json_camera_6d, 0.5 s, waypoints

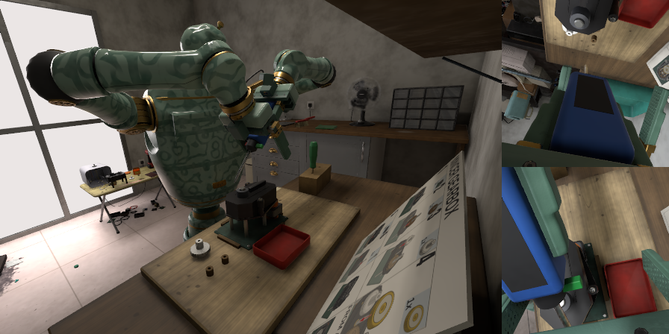R 32 -41 544, 42 63 66, 75 17 -64, 110. L 22 -97 572, -41 87 -28, 76 16 -63, 42. Base. Camera 390, -6 -95 -31
{"right": {"position": [0.032, -0.041, 0.544], "rotation": [0.514, -0.760, 0.398, 0.749, 0.170, -0.641], "gripper": 0.110}, "left": {"position": [0.022, -0.097, 0.572], "rotation": [0.498, 0.472, 0.727, 0.764, 0.158, -0.625], "gripper": 0.042}, "base": [0.000, 0.000, 0.000]}

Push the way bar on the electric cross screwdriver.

{"right": {"position": [-0.003, -0.054, 0.538], "rotation": [0.514, -0.760, 0.398, 0.748, 0.170, -0.642], "gripper": 0.110}, "left": {"position": [0.020, -0.101, 0.576], "rotation": [0.515, 0.426, 0.743, 0.764, 0.164, -0.624], "gripper": 0.032}, "base": [0.000, 0.000, 0.000]}
